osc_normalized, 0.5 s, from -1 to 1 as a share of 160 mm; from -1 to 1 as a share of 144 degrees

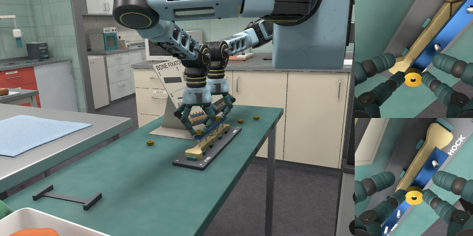R 342 -104 936, 0 0 -100, -86 -51 0, 37, tips 19 -26 111, 19 26 111, -19 17 130, -19 -17 130. L 343 47 936, 0 1 -100, -82 -57 0, 36, tips 19 26 110, 19 -26 110, -19 -18 130, -19 16 130. Base. Camera -36 846 1239, 47 -84 -29, -88 -48 -5

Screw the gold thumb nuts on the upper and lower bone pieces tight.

[-0.114, 0.023, -0.003, 0.000, 0.002, -0.420, 0.34, 0.000, 0.000, 0.000, 0.000, 0.000, 0.000, 0.000, 0.000, 0.000, 0.000, 0.000, 0.000, -0.118, 0.015, -0.002, -0.002, 0.000, -0.419, 0.36, 0.000, 0.000, 0.000, 0.000, 0.000, 0.000, 0.000, 0.000, 0.000, 0.000, 0.000, 0.000, 0.000, 0.000, 0.000]
